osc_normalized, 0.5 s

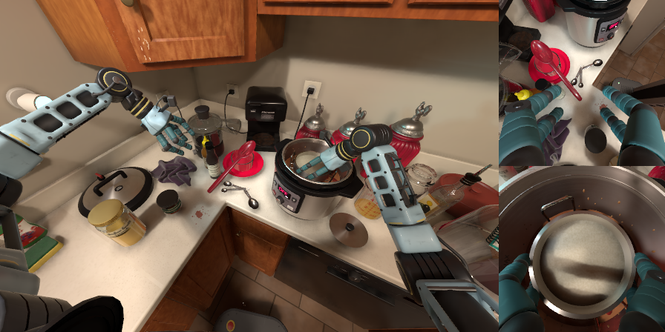R 599 -150 185, 34 33 -88, 70 -71 0, 112, tips 19 -75 124, 19 76 124, -19 70 128, -19 -68 129. L 533 298 292, 16 -55 -82, -96 -28 0, 57, tips 18 36 131, 19 -36 131, -19 -36 131, -19 36 131. Base. Head 10 45. Camera 135 15 623, 69 12 -71, 17 -98 0

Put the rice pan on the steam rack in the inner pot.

[-0.003, -0.004, 0.002, 0.000, 0.000, 0.000, -1.00, 0.001, -0.076, -0.040, 0.000, 0.073, -0.043, 0.000, 0.128, -0.081, 0.000, -0.138, -0.083, 0.000, 0.000, 0.000, 0.000, 0.000, 0.000, -0.02, 0.000, 0.000, 0.000, 0.000, 0.000, 0.000, 0.000, 0.000, 0.000, 0.000, 0.000, 0.000, 0.000, 0.000, 0.000, 0.000, 0.000]
